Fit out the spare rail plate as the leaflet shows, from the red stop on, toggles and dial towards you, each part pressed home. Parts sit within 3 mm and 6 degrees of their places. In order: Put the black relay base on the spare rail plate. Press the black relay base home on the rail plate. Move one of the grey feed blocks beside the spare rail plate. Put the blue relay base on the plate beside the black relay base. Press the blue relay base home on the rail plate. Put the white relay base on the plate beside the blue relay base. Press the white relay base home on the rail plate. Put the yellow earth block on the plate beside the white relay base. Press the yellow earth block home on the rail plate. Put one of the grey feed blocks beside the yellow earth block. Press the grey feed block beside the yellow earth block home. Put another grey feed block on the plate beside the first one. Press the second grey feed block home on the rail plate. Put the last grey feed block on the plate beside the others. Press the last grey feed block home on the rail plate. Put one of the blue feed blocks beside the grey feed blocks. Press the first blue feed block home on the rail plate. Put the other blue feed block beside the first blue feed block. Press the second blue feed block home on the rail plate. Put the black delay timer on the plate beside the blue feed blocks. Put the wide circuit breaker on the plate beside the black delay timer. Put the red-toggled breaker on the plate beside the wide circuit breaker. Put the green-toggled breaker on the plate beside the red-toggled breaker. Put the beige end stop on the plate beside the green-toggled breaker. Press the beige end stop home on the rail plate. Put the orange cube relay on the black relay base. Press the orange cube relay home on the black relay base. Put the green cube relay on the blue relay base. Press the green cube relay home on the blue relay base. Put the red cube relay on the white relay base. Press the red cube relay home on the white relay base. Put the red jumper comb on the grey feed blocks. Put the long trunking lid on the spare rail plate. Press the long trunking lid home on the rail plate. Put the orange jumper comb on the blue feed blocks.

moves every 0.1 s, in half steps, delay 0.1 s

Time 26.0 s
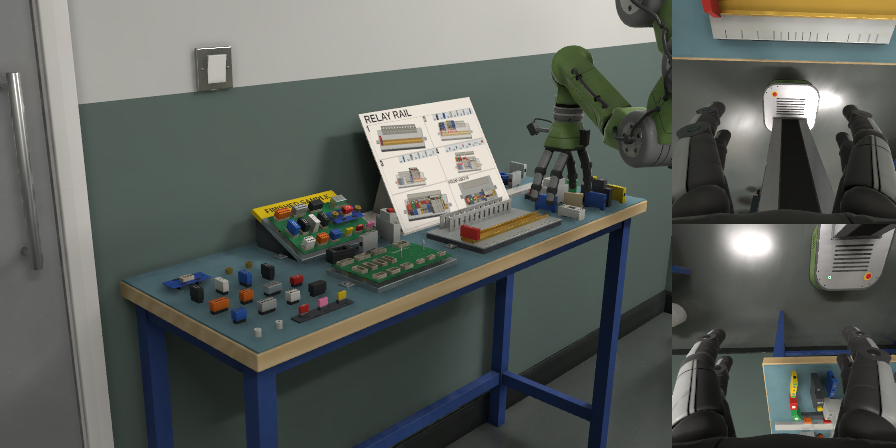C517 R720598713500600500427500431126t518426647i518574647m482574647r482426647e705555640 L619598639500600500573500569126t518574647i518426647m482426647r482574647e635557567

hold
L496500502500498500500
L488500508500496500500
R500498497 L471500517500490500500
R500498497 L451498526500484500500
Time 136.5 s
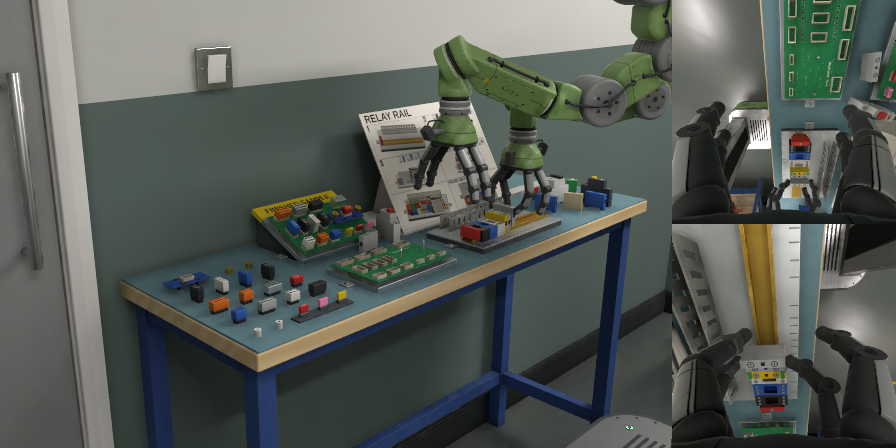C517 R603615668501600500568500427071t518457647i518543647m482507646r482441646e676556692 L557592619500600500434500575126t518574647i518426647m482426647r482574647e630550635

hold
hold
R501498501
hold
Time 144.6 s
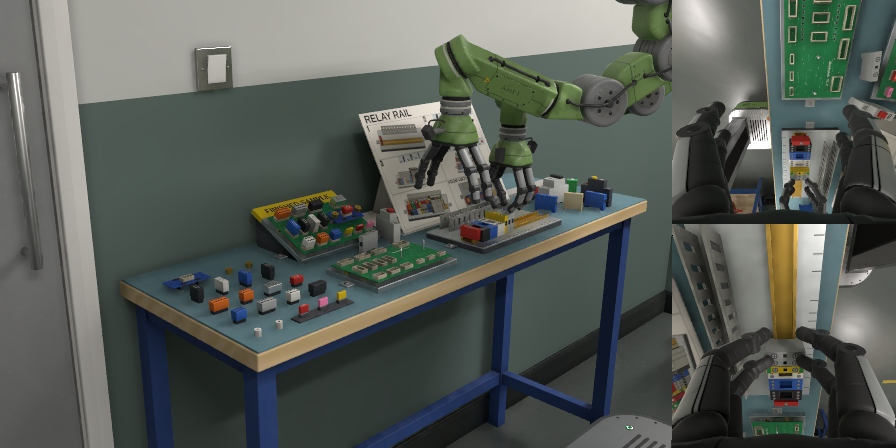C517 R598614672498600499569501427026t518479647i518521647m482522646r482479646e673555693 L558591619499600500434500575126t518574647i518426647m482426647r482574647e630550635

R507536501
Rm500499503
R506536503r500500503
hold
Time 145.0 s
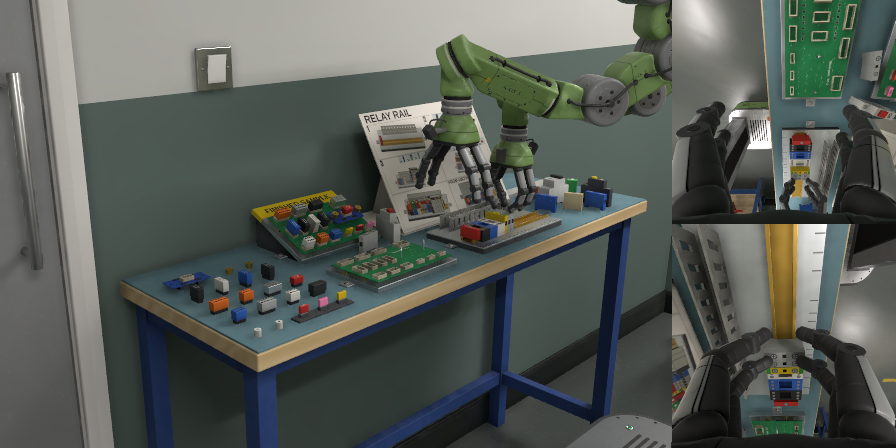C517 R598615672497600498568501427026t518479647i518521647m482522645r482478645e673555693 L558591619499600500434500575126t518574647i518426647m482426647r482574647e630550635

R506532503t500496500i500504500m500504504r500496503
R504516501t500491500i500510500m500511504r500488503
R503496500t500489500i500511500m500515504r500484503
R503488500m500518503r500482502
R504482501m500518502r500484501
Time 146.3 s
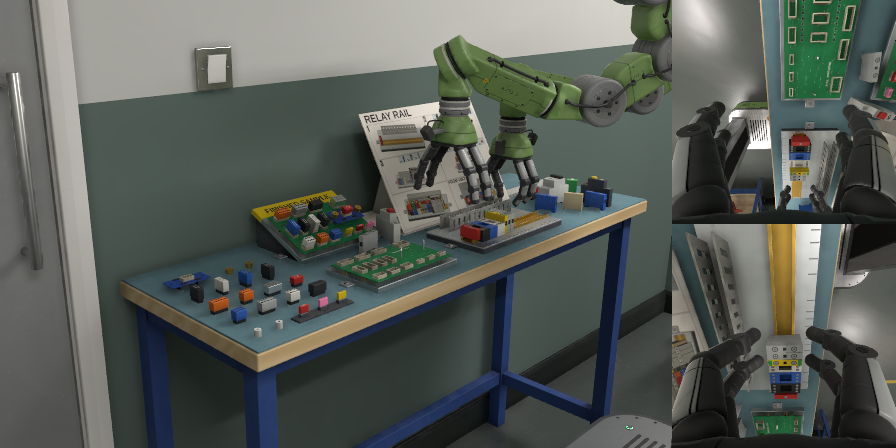C517 R598610672500600500569500427050t518467647i518533647m482533647r482466647e672554693 L557592619500600500434500575126t518574647i518426647m482426647r482574647e630550635

B500501500
B499505500
B499511500
B498517500
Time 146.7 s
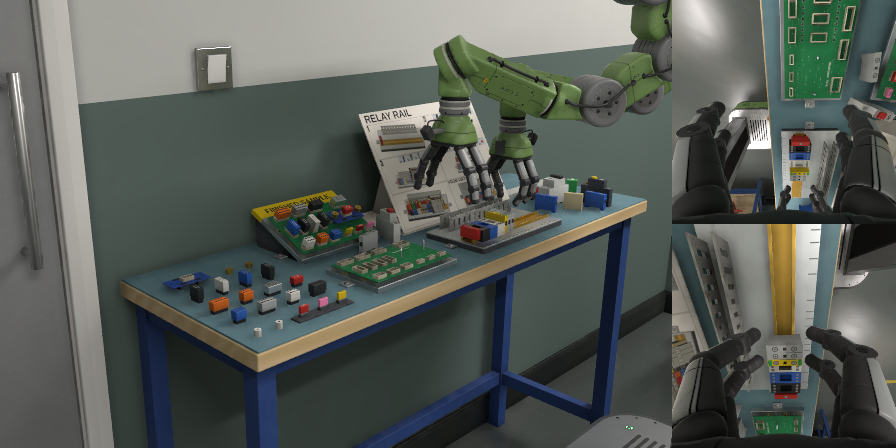C517 R598610672500600500569500427050t518467647i518533647m482533647r482467647e672554692 L557591619500600500434500575126t518574647i518426647m482426647r482574647e630550634

B497523500
B496529500
B495534500
B494538500
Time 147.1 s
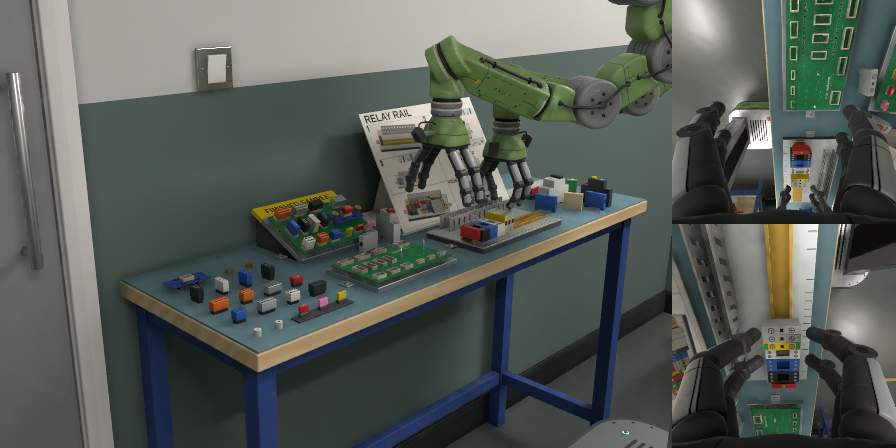C517 R592610665500600500569500427050t518467647i518533647m482533647r482467647e666553685 L552591612500600500434500575126t518574647i518426647m482426647r482574647e624550627

B494542500
B494547500
B493551500
B492554500
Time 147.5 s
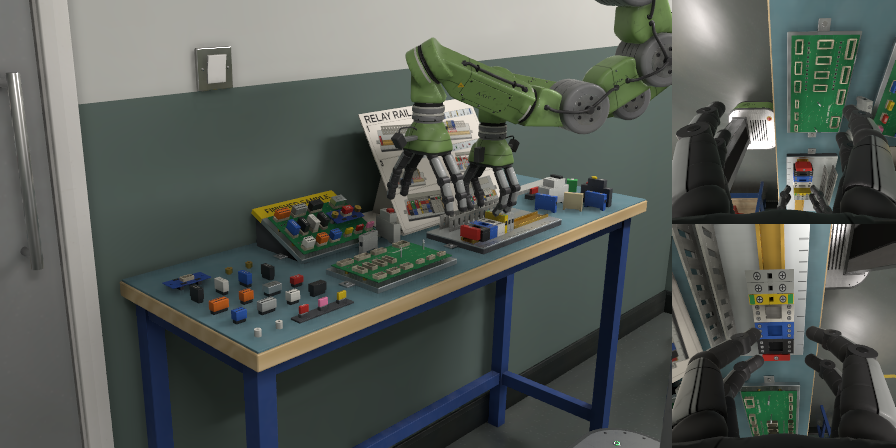C517 R582610651500600500569500427050t518467647i518533647m482533647r482467647e656553672 L541591598500600500434500575126t518574647i518426647m482426647r482574647e614550614

B492556500
B492559500
B492561500
B491562500
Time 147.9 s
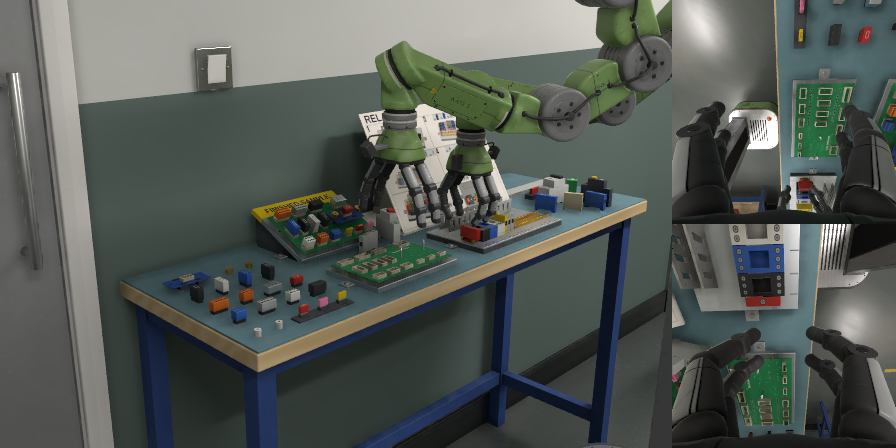C517 R567610633500600500569500427050t518467647i518533647m482533647r482467647e641553654 L526592580500600500434500575126t518574647i518426647m482426647r482574647e599550595

B491561500
B491561500
B492560500
B492559500
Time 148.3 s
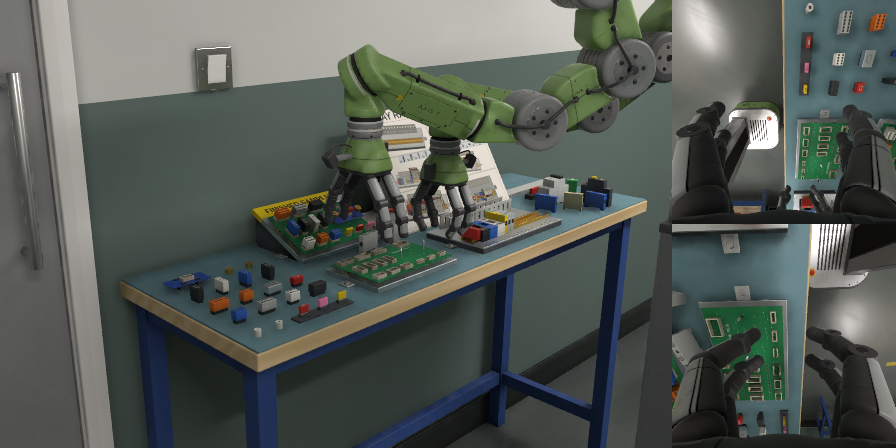C517 R551610612500600500569500427050t518467647i518533647m482533647r482467647e625554634 L510592560500600500434500575126t518574647i518426647m482426647r482574647e583550575

B492558501
B492556501
B493552500
B494548500
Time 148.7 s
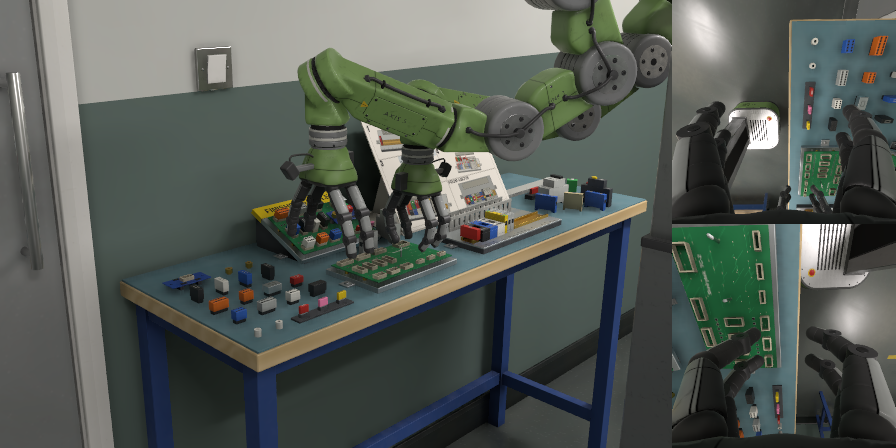C517 R536610593500600500569500427050t518467647i518533647m482533647r482467647e610554615 L495592541500600500434500575126t518574647i518426647m482426647r482574647e568550556

B494544500
B494541500
B495536500
B496531500
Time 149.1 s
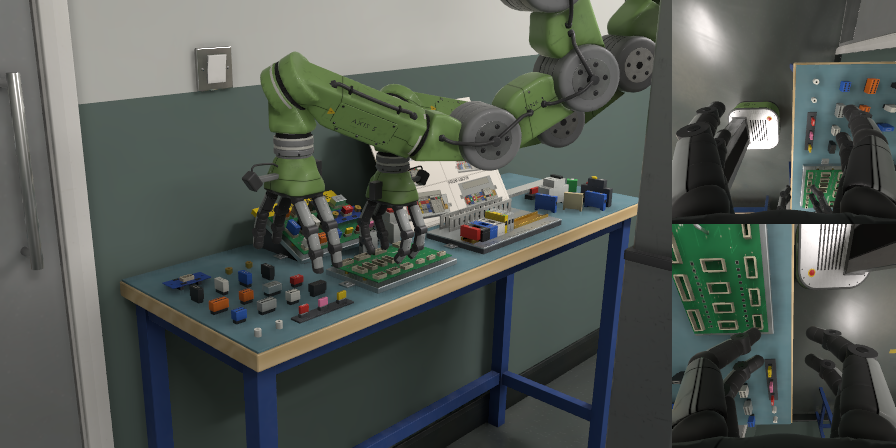C517 R524610579500600500569500427050t518467647i518533647m482533647r482467647e599554600 L484592526500600500434500575126t518574647i518426647m482426647r482574647e557550542

B497525500
B497519500
B498513500
B499507500
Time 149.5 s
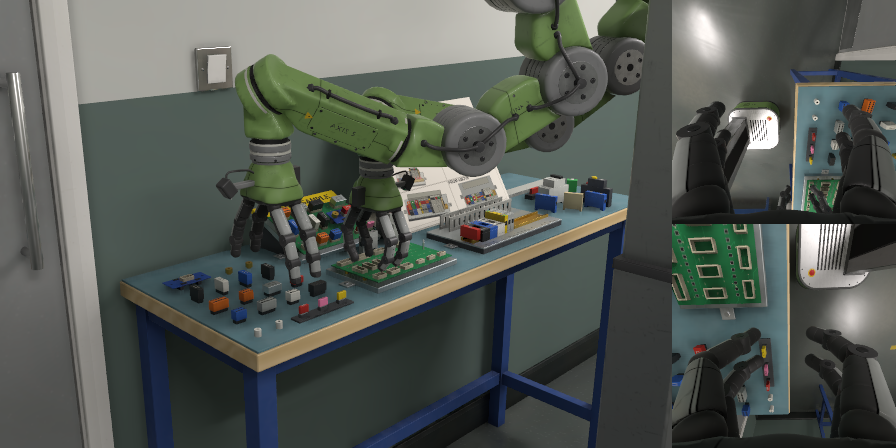C517 R517610570500600500569500427050t518467647i518533647m482533647r482467647e592554591 L476592517500600500434500575126t518574647i518426647m482426647r482574647e550550533

hold
hold
hold
hold
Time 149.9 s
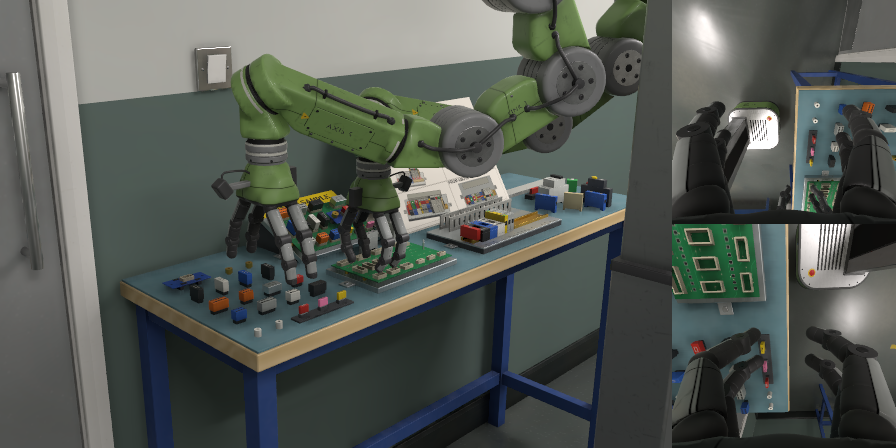C517 R516610569500600500569500427050t518467647i518533647m482533647r482467647e591554590 L476592516500600500434500575126t518574647i518426647m482426647r482574647e549550531

hold
R503500508500506500500t500498500i500502500m500502500r500498500
R505498524500514500500t500492500i500508500m500507500r500493500
R507498551501528499500t500490500i500510500m500510500r500490500
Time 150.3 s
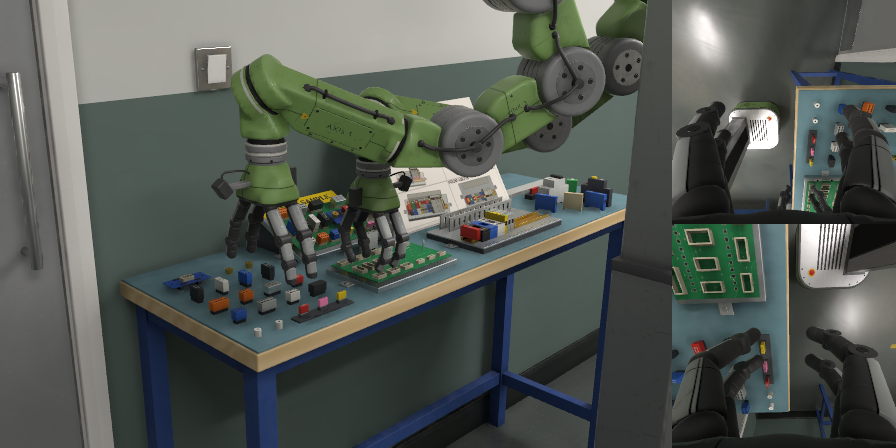C517 R516610569500600500568500426051t518466647i518533647m482534647r482466647e591554590 L476592516500600500434500575126t518574647i518426647m482426647r482574647e548550531

R508498573501540499500
R510500597503554497500
R509498610501562496500i500502500
R510500617501566496500
